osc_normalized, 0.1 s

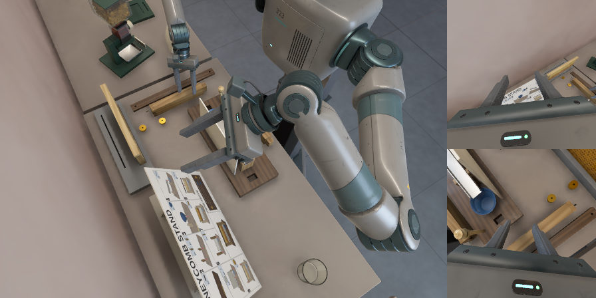R 332 -335 122, 21 30 -93, 56 -82 -14, 61. L 618 134 639, 63 -44 -64, -58 -82 0, 73. Base. Camera 728 370 1178, -28 -32 -91, -76 65 1

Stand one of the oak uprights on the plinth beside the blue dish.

[0.047, -0.033, -0.020, -0.039, 0.012, -0.104, 0.04, 0.000, 0.000, 0.000, 0.000, 0.000, 0.000, -0.14, 0.000, 0.000, 0.000]
